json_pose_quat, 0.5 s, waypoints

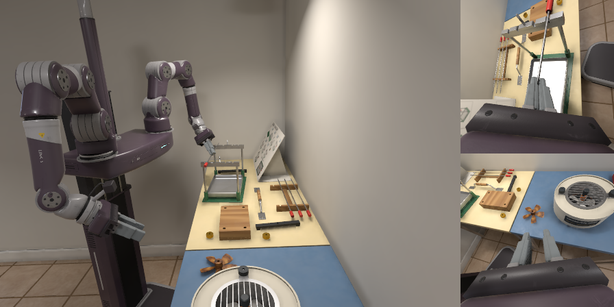R 329 -359 219, 58 49 -64, 65 -76 0, 26. L 234 376 211, 58 -41 -71, -81 -18 -56, 4. Base. Camera 800 -876 631, -33 89 -30, 94 33 -5
{"right": {"position": [0.329, -0.359, 0.219], "rotation": [0.145, -0.851, -0.313, -0.397], "gripper": 0.026}, "left": {"position": [0.234, 0.376, 0.211], "rotation": [0.056, -0.669, 0.637, -0.379], "gripper": 0.004}, "base": [0.000, 0.000, 0.000]}

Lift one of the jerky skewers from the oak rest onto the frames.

{"left": {"position": [0.234, 0.376, 0.207], "rotation": [0.057, -0.669, 0.637, -0.378], "gripper": 0.000}}
